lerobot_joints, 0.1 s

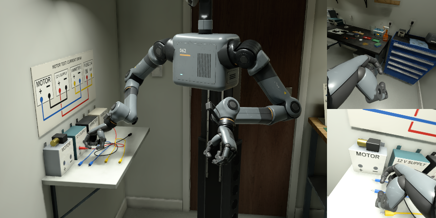R joints -8 57 -38 116 -5 -72 139, 461 -346 998, 38 18 -91, 27 -96 -8, 11, tips 17 27 108, 26 65 109, 6 44 75, -13 40 67. L joints -21 36 -17 132 -12 -70 119, 474 302 1118, 56 -33 -76, -36 -92 13, 12, tips 17 -27 107, 26 -66 109, 6 -43 75, -13 -40 67. Torso joints 899. Base. Camera 1417 866 1611, -75 -61 -27, -63 78 -1
{"right_j1.pos": -8.3, "right_j2.pos": 56.9, "right_j3.pos": -37.6, "right_j4.pos": 115.6, "right_j5.pos": -4.7, "right_j6.pos": -72.1, "right_j7.pos": 139.2, "right_grip.pos": 12, "right_thumb_x.pos": 17.5, "right_thumb_y.pos": 27.2, "right_thumb_z.pos": 107.9, "right_index_x.pos": 25.6, "right_index_y.pos": 65.4, "right_index_z.pos": 109.0, "right_middle_x.pos": 5.6, "right_middle_y.pos": 44.2, "right_middle_z.pos": 74.9, "right_ring_x.pos": -13.1, "right_ring_y.pos": 40.3, "right_ring_z.pos": 66.8, "left_j1.pos": -20.8, "left_j2.pos": 36.0, "left_j3.pos": -17.1, "left_j4.pos": 131.8, "left_j5.pos": -11.6, "left_j6.pos": -69.9, "left_j7.pos": 118.6, "left_grip.pos": 12, "left_thumb_x.pos": 17.5, "left_thumb_y.pos": -26.6, "left_thumb_z.pos": 107.3, "left_index_x.pos": 25.7, "left_index_y.pos": -65.8, "left_index_z.pos": 109.3, "left_middle_x.pos": 5.6, "left_middle_y.pos": -43.5, "left_middle_z.pos": 75.1, "left_ring_x.pos": -13.1, "left_ring_y.pos": -40.1, "left_ring_z.pos": 66.8, "t1.pos": 899.1, "forward.pos": 0.0, "left.pos": 0.0, "turn_left.pos": 0.0}

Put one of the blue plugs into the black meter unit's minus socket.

{"right_j1.pos": -6.6, "right_j2.pos": 54.5, "right_j3.pos": -40.2, "right_j4.pos": 109.6, "right_j5.pos": -5.5, "right_j6.pos": -70.9, "right_j7.pos": 138.9, "right_grip.pos": 12, "right_thumb_x.pos": 17.4, "right_thumb_y.pos": 27.1, "right_thumb_z.pos": 107.9, "right_index_x.pos": 25.5, "right_index_y.pos": 65.6, "right_index_z.pos": 109.4, "right_middle_x.pos": 5.6, "right_middle_y.pos": 44.2, "right_middle_z.pos": 75.0, "right_ring_x.pos": -13.1, "right_ring_y.pos": 40.3, "right_ring_z.pos": 67.3, "left_j1.pos": -20.8, "left_j2.pos": 36.0, "left_j3.pos": -17.1, "left_j4.pos": 131.7, "left_j5.pos": -11.6, "left_j6.pos": -69.8, "left_j7.pos": 118.6, "left_grip.pos": 12, "left_thumb_x.pos": 17.4, "left_thumb_y.pos": -26.5, "left_thumb_z.pos": 107.2, "left_index_x.pos": 26.1, "left_index_y.pos": -66.4, "left_index_z.pos": 108.7, "left_middle_x.pos": 5.6, "left_middle_y.pos": -43.5, "left_middle_z.pos": 74.6, "left_ring_x.pos": -13.3, "left_ring_y.pos": -40.3, "left_ring_z.pos": 66.1, "t1.pos": 899.4, "forward.pos": -0.2, "left.pos": 0.0, "turn_left.pos": 0.0}
